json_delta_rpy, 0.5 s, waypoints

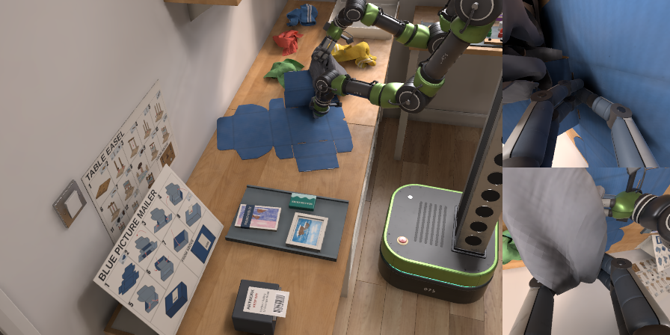R 594 -101 211, 41 48 -77, -43 85 30, 0, tips 0 -13 146, 12 -1 145, -12 2 148. L 593 -25 10, 38 -61 -70, -14 71 -69, 0, tips 0 -5 141, 12 -12 148, -12 -7 148. Base. Camera 185 1494 1221, 31 -65 -70, -93 -35 -10

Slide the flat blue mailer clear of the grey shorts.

{"right": {"position": {"x": 6.3, "y": -26.9, "z": -47.1}, "rotation": {"roll": 1.2, "pitch": 0.5, "yaw": 2.8}, "thumb": {"thumb_x": 0.0, "thumb_y": 26.7, "thumb_z": -14.8}, "index": {"index_x": 0.0, "index_y": -13.9, "index_z": -8.0}, "middle": {"middle_x": 0.0, "middle_y": -19.2, "middle_z": -11.3}}, "left": {"position": {"x": -7.2, "y": 2.7, "z": -21.3}, "rotation": {"roll": 0.4, "pitch": 0.6, "yaw": -0.4}, "thumb": {"thumb_x": 0.0, "thumb_y": 5.6, "thumb_z": 2.0}, "index": {"index_x": 0.0, "index_y": 12.1, "index_z": -3.0}, "middle": {"middle_x": 0.0, "middle_y": 9.0, "middle_z": -3.5}}, "base": {"forward": -0.1, "left": 0.0, "turn_left": 0.0}}
